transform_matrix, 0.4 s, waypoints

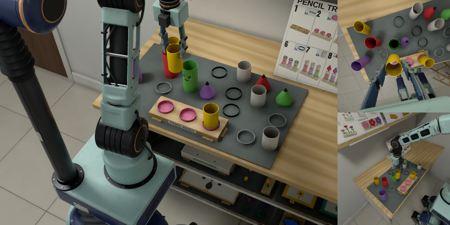R 465 100 241, 1 0 -100, 0 -100 0, 51. Base. Camera -486 -511 1189, 55 38 -74, 50 -86 -8
matrix: 1.000 -0.001 0.006 0.465 -0.001 -1.000 0.002 0.100 0.006 -0.002 -1.000 0.241; gripper: 0.051
base: 0.000 0.000 0.000

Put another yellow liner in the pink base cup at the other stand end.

matrix: 1.000 0.000 -0.006 0.387 0.000 -1.000 0.002 0.104 -0.006 -0.002 -1.000 0.161; gripper: 0.048
